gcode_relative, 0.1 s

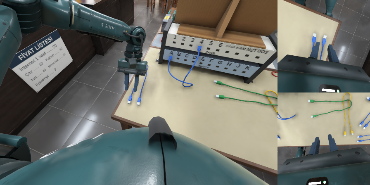R 377 -387 261, 17 0 -99, -4 -100 -1, 29. L 434 91 64, -40 4 -92, 9 100 0, 28. Base. Head 8 52. Camera 104 11 465, 61 9 -79, 14 -99 0

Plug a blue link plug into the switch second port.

T2 G91 G1 X0.3 Y-0.9 Z-0.3
